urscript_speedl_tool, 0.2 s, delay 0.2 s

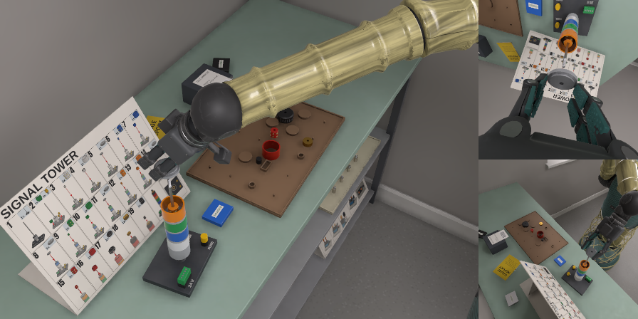R -150 758 701, -50 80 32, -54 0 -84, 49. Base. Camera 1122, 0 74 68, 100 0 0

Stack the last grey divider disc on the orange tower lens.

speedl(in_tool([0.033, 0.000, 0.041, 0.01, -0.01, -0.01]), a=5)
rq_move(166)
set_base([0.000, 0.000, 0.00])
